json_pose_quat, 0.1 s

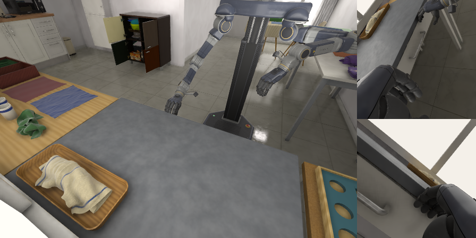R 681 -269 745, 63 7 -77, 76 10 64, 65, tips 14 7 124, 22 88 124, 3 87 125, -13 83 121, -28 86 109. L 442 166 913, 0 0 -100, -71 70 0, 30, tips 15 -24 125, 21 -70 126, 4 -69 126, -13 -70 122, -27 -72 109. Base. Camera 1359 110 1364, -69 -35 -64, -46 89 1
{"right": {"position": [0.681, -0.269, 0.745], "rotation": [0.227, 0.622, 0.706, 0.251], "gripper": 0.065, "thumb": [0.014, 0.007, 0.124], "index": [0.022, 0.088, 0.124], "middle": [0.003, 0.087, 0.125], "ring": [-0.013, 0.083, 0.121], "little": [-0.028, 0.086, 0.109]}, "left": {"position": [0.442, 0.166, 0.913], "rotation": [0.001, 0.387, -0.922, -0.001], "gripper": 0.030, "thumb": [0.015, -0.024, 0.125], "index": [0.021, -0.070, 0.126], "middle": [0.004, -0.069, 0.126], "ring": [-0.013, -0.070, 0.122], "little": [-0.027, -0.072, 0.109]}, "base": [0.000, 0.000, 0.000]}

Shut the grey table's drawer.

{"right": {"position": [0.655, -0.275, 0.767], "rotation": [0.192, 0.627, 0.723, 0.219], "gripper": 0.068, "thumb": [0.015, 0.008, 0.124], "index": [0.021, 0.087, 0.125], "middle": [0.005, 0.091, 0.125], "ring": [-0.012, 0.086, 0.122], "little": [-0.027, 0.086, 0.109]}, "left": {"position": [0.441, 0.166, 0.913], "rotation": [0.000, 0.387, -0.922, -0.001], "thumb": [0.015, -0.025, 0.125], "index": [0.021, -0.069, 0.126], "little": [-0.027, -0.071, 0.109]}}
